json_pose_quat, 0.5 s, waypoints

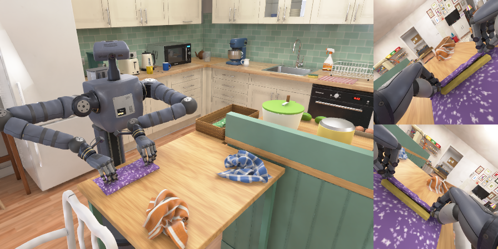R 431 -279 44, 44 14 -89, 87 17 46, 0, tips 14 40 124, 21 50 126, 4 51 124, -13 47 121, -28 49 109. L 432 -105 43, 43 -15 -89, -87 19 -45, 0, tips 14 -40 125, 20 -51 126, 3 -49 125, -13 -47 122, -28 -49 109. Base. Camera 1286 -701 679, -64 66 -40, 72 69 -2
{"right": {"position": [0.431, -0.279, 0.044], "rotation": [0.132, 0.613, 0.754, 0.197], "gripper": 0.000, "thumb": [0.014, 0.040, 0.124], "index": [0.021, 0.050, 0.126], "middle": [0.004, 0.051, 0.124], "ring": [-0.013, 0.047, 0.121], "little": [-0.028, 0.049, 0.109]}, "left": {"position": [0.432, -0.105, 0.043], "rotation": [0.126, -0.605, 0.761, -0.197], "gripper": 0.000, "thumb": [0.014, -0.040, 0.125], "index": [0.020, -0.051, 0.126], "middle": [0.003, -0.049, 0.125], "ring": [-0.013, -0.047, 0.122], "little": [-0.028, -0.049, 0.109]}, "base": [0.000, 0.000, 0.000]}

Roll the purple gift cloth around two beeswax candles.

{"right": {"position": [0.424, -0.279, 0.038], "rotation": [0.133, 0.612, 0.754, 0.197], "thumb": [0.018, 0.067, 0.111], "index": [0.019, 0.033, 0.118], "middle": [0.005, 0.045, 0.122], "ring": [-0.013, 0.048, 0.122]}, "left": {"position": [0.426, -0.104, 0.037], "rotation": [0.127, -0.604, 0.761, -0.197], "thumb": [0.019, -0.072, 0.110], "index": [0.020, -0.033, 0.119], "middle": [0.004, -0.042, 0.121]}, "base": [0.000, 0.000, 0.001]}
